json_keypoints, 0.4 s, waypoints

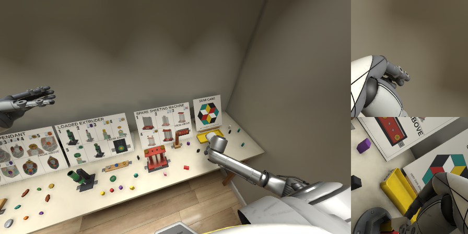R 525 -432 90, 1 -44 -90, 100 -1 2, 1, tips 16 37 133, 18 62 135, 7 48 68, -11 46 61. L 598 288 586, 44 -90 -1, -89 -44 12, 104, tips 9 10 133, 25 -112 135, 7 -113 135, -11 -113 131. Base. Camera 134 -25 800, 71 -23 -67, -30 -95 0
{"right": {"points": [523.3, -379.1, 198.3, 514.4, -431.6, 90.2, 535.7, -431.8, 90.7], "thumb": [16.4, 37.3, 133.5], "index": [17.5, 61.8, 134.8], "middle": [6.6, 47.7, 68.1], "ring": [-11.0, 45.7, 60.7]}, "left": {"points": [545.6, 396.1, 587.2, 543.1, 261.2, 593.7, 653.4, 315.2, 578.6], "thumb": [8.8, 9.9, 133.1], "index": [24.9, -112.5, 134.8], "middle": [6.5, -112.5, 135.3], "ring": [-11.4, -113.2, 131.3]}, "base": [0.0, 0.0, 0.000]}

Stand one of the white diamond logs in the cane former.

{"right": {"points": [522.3, -377.7, 180.8, 514.9, -430.4, 72.8, 534.9, -430.6, 73.4], "thumb": [17.1, 46.8, 130.4], "index": [19.2, 52.9, 131.5], "middle": [6.5, 47.7, 68.0], "ring": [-11.0, 45.3, 60.6]}, "left": {"points": [545.4, 396.2, 587.2, 542.9, 261.4, 593.8, 653.2, 315.4, 578.8]}, "base": [-0.3, 0.1, 0.000]}
